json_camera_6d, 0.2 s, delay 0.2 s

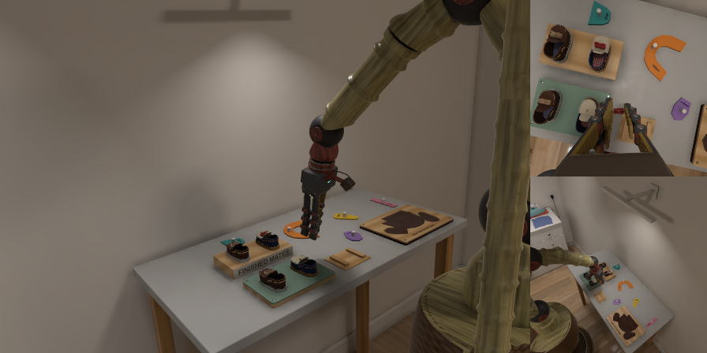R 128 139 1103, -7 90 44, 62 -31 72, 22. Base. Camera 559, -7 -95 -29
{"arm": {"position": [0.128, 0.139, 1.103], "rotation": [-0.784, -0.320, 0.531, 0.617, -0.310, 0.724], "gripper": 0.022}, "base": [0.000, 0.000, 0.000]}

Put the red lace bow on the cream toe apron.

{"arm": {"position": [0.084, 0.171, 1.057], "rotation": [-0.598, -0.195, 0.777, 0.798, -0.229, 0.557], "gripper": 0.022}, "base": [0.000, 0.000, 0.000]}
